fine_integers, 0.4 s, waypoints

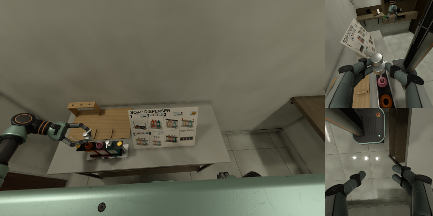R 129 -303 958, 0 0 -100, 100 0 0, 60, tips 0 -39 145, 12 38 146, -12 38 146. L 374 361 1091, -7 -86 -51, -97 17 -16, 22, tips 0 22 145, 12 -15 146, -12 -20 146. Base. Camera 122 -2 1685, 56 -3 -83, -5 -100 0
12887,-30251,95815,22182,22189,-14,5953,0,-3868,14539,1151,3795,14642,-1152,3794,14642,37394,36075,109131,13863,-18049,9582,2204,0,2155,14497,1152,-1525,14585,-1151,-1994,14635,0,0,0

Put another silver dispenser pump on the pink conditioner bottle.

12897,-30256,95812,22188,22196,2,6013,0,-3898,14542,1152,3899,14660,-1152,3899,14660,37428,36132,103285,13838,-18095,9659,728,0,760,14004,1151,-654,14277,-1151,-411,14050,1,15,0
